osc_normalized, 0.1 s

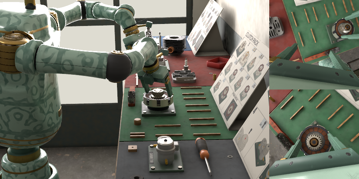R 523 89 926, 23 37 -90, 85 -52 0, 90. L 470 287 995, 36 -21 -91, -50 -86 0, 110. Base. Camera 470 -1547 1499, -2 95 -33, 100 1 -3

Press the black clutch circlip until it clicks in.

[-0.001, 0.000, -0.021, 0.000, 0.000, 0.000, -0.64, 0.000, 0.000, 0.000, 0.000, 0.000, 0.000, -1.00, 0.000, 0.000, 0.000]
